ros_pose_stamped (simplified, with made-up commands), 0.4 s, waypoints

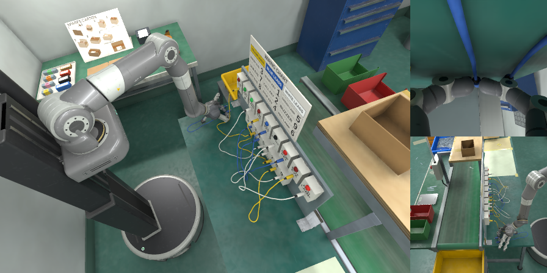R 695 161 759, 75 4 -66, 5 99 11, 6, tips 0 -18 158, 30 124 158, 0 11 161, -30 125 157. Base. Camera 287 -576 1781, 17 53 -83, 87 -48 -13
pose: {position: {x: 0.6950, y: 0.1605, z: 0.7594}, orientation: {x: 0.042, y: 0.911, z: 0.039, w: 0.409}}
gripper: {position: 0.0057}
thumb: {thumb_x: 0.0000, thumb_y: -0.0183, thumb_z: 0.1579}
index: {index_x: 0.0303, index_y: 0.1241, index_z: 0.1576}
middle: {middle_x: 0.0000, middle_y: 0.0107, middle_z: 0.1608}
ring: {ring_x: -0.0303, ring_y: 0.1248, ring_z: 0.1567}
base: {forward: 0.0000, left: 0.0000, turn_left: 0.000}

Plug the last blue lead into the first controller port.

pose: {position: {x: 0.6927, y: 0.1647, z: 0.7698}, orientation: {x: 0.043, y: 0.911, z: 0.041, w: 0.409}}
gripper: {position: 0.0000}
thumb: {thumb_x: 0.0000, thumb_y: -0.0017, thumb_z: 0.1478}
index: {index_x: 0.0303, index_y: 0.1158, index_z: 0.1644}
middle: {middle_x: 0.0000, middle_y: -0.0162, middle_z: 0.1416}
ring: {ring_x: -0.0303, ring_y: 0.1172, ring_z: 0.1633}
